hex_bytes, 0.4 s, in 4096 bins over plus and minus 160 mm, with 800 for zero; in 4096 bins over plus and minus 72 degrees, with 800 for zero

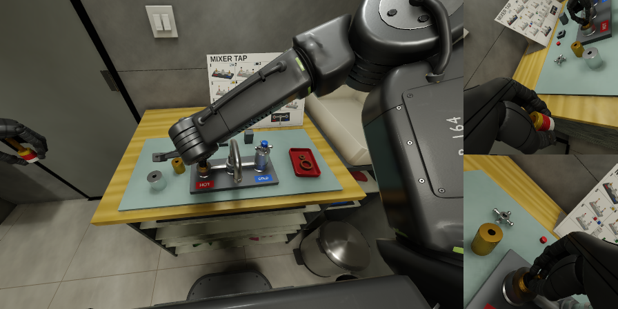R -89 361 300, -1 100 2, -9 -2 100, 3, tips 12 31 105, 20 46 104, 5 46 104, -8 34 55, -18 33 50. L -451 263 231, 0 100 0, -62 0 -79, 15, tips 12 -23 104, 20 -50 105, 6 -51 106, -8 -36 47, -18 -35 43. Base. Head -6 48. Camera 446, 0 74 67, 100 0 0

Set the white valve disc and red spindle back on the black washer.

8078087C1800800800B908117897F57F28978007FA89580380080080080080080085B79A80F800800800FFD8008008008008008007FF80E7FD800800800800800800800800800800800
